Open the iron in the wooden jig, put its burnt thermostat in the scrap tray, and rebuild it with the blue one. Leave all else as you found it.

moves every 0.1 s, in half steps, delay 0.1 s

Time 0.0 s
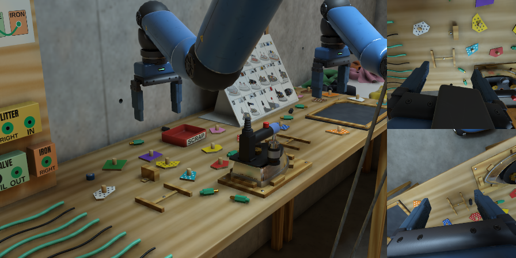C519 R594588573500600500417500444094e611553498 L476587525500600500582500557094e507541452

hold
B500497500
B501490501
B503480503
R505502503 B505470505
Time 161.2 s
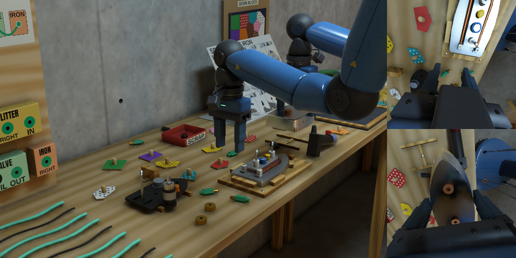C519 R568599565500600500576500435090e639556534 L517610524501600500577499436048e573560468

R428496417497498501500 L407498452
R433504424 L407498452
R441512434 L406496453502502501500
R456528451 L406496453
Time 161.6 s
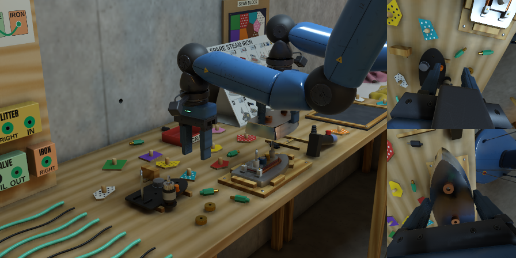C519 R552598548501600499577499436090e629551530 L496610514501600500577499436048e562557470

R472540469 L409498453
R490546486 L415498455
R499548497 L425496461
R502538501 L446496473
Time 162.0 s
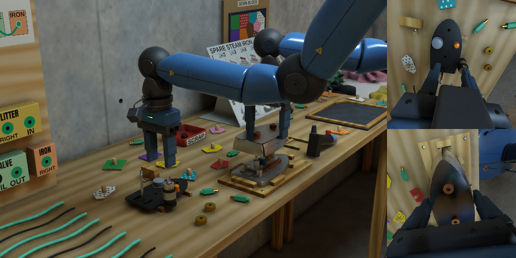C519 R545607540501600499577499436090e624549527 L476610504501600501576500435048e548551470

R502522501 L465498484
R502508501502500501500 L484498492
L495498497
R501498498
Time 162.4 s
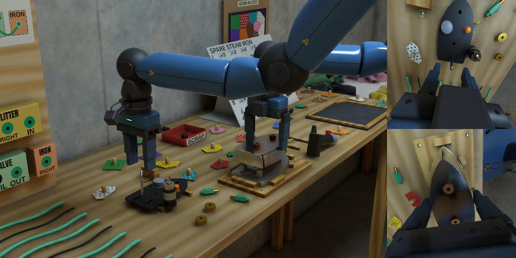C519 R545613540500600500577500436090e624549527 L467609500500600500576500435048e541547470

hold
hold
hold
L502500501
L502500501
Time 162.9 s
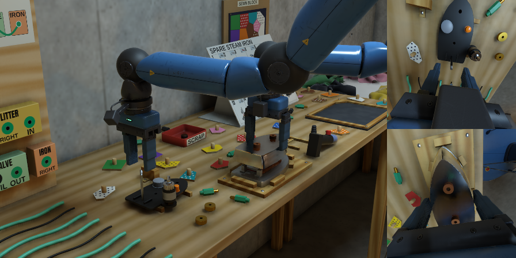C519 R545613540500600500577500436090e624549527 L467609500500600500576500435048e541547470

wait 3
R500502500
R500506500
R500508500
R501508498
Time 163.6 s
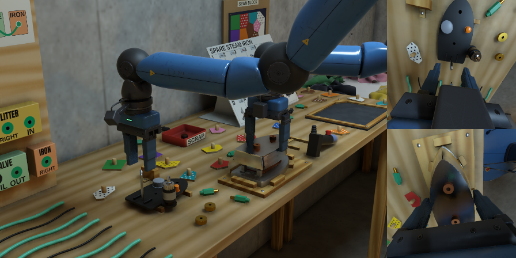C519 R545614540500600500577500436090e624549527 L467609500500600500576500435048e541547470

R501508498
R501508498
R500508500
R500508500
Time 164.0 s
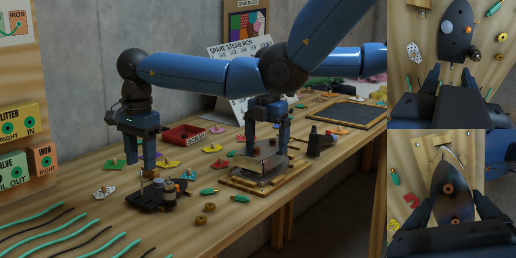C519 R545616540500600500577500436090e623549527 L467609500500600500576500435048e541547470

R502508501
R500508500
R501510498
R501510498
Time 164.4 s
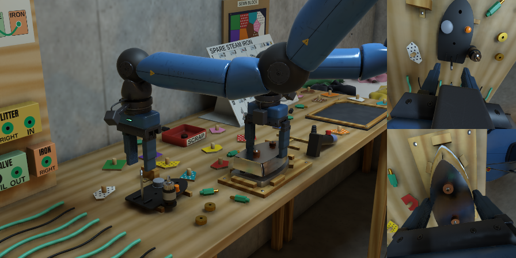C519 R545619540500600500577500436090e623548527 L467609500500600500576500435048e541547470

R500508500
R500508500
R500508500
R501506498
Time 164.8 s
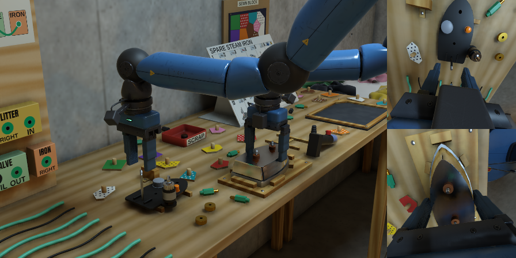C519 R545621540500600500577500436090e623548527 L467609500500600500576500435048e541547470

hold
hold
R500498500
hold
